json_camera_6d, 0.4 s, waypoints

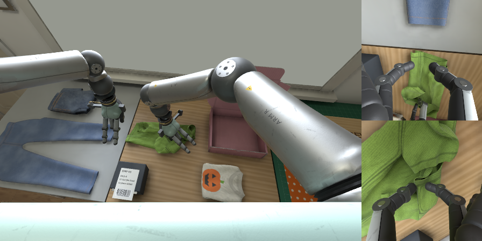R -31 94 790, 20 63 75, 80 33 -50, 14, tips 0 -19 144, 23 101 130, 0 14 145, -23 99 133. L -277 15 744, -2 61 80, 15 -79 60, 25, tips 0 22 145, 23 -103 129, 0 -21 146, -23 -101 130. Base. Head 0 57. Camera 748, 0 -54 -84
{"right": {"position": [-0.031, 0.094, 0.790], "rotation": [0.563, -0.698, 0.442, 0.801, 0.331, -0.498], "gripper": 0.014, "thumb": [0.000, -0.019, 0.144], "index": [0.023, 0.101, 0.130], "middle": [0.000, 0.014, 0.145], "ring": [-0.023, 0.099, 0.133]}, "left": {"position": [-0.277, 0.015, 0.744], "rotation": [-0.989, -0.129, 0.073, 0.147, -0.785, 0.601], "gripper": 0.025, "thumb": [0.000, 0.022, 0.145], "index": [0.023, -0.103, 0.129], "middle": [0.000, -0.021, 0.146], "ring": [-0.023, -0.101, 0.130]}, "base": [0.000, 0.000, 0.000], "head": [-0.001, 0.999]}

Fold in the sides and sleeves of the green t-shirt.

{"right": {"position": [-0.028, 0.096, 0.789], "rotation": [0.564, -0.698, 0.442, 0.801, 0.332, -0.499], "gripper": 0.000, "thumb": [0.000, -0.014, 0.144], "index": [0.023, 0.102, 0.129], "middle": [0.000, 0.008, 0.144], "ring": [-0.023, 0.102, 0.130]}, "left": {"position": [-0.277, 0.015, 0.745], "rotation": [-0.989, -0.129, 0.073, 0.147, -0.785, 0.601], "gripper": 0.026, "thumb": [0.000, 0.022, 0.145], "index": [0.023, -0.103, 0.129], "middle": [0.000, -0.020, 0.146], "ring": [-0.023, -0.103, 0.129]}, "base": [0.000, 0.000, 0.000], "head": [-0.002, 0.999]}
